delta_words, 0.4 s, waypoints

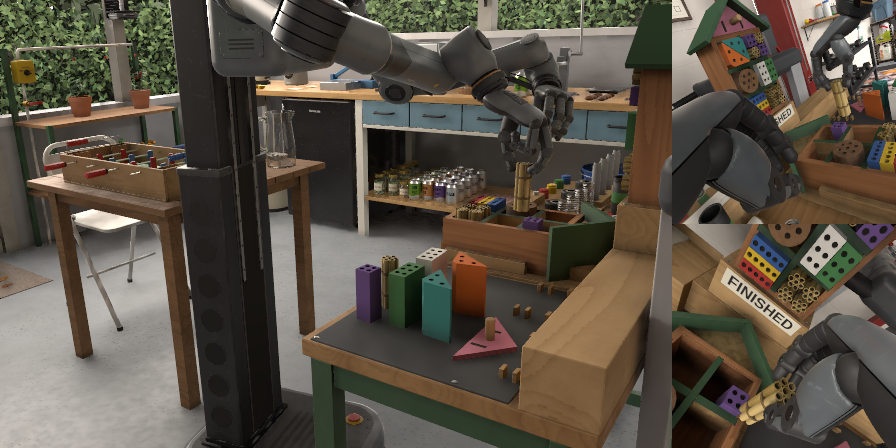R 324 240 1098, 1 100 0, 80 -1 -60, 22, tips 17 27 123, 25 67 125, 6 66 124, -13 41 62. L 438 230 1365, -27 85 -46, -19 42 89, 10, tips 17 -34 123, 25 -60 124, 6 -60 125, -14 -60 121. Base. Camera 441, -1 29 96, 100 3 0

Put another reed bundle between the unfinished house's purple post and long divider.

R right 41 down 8 away 28 tipaway 0 close 15t500504499i500498500m500499500r500499501 L right 0 tipaway 0 close 1t500500500i500500501m500499500r500499500 B500500500
